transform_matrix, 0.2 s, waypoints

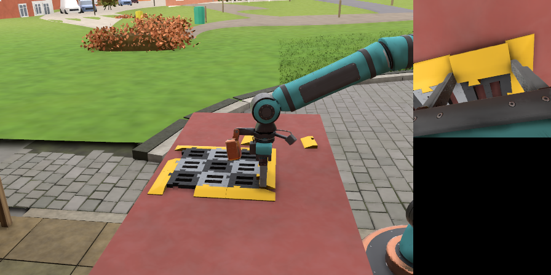R 621 171 834, -1 5 -100, -11 99 5, 99. Base. Camera 468 1278 1407, 27 -89 -37, -96 -28 -4
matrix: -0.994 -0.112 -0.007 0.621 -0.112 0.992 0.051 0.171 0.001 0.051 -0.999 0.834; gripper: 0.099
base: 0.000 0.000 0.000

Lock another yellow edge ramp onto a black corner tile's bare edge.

matrix: -0.994 -0.112 -0.005 0.620 -0.112 0.994 -0.001 0.173 0.005 0.000 -1.000 0.829; gripper: 0.088
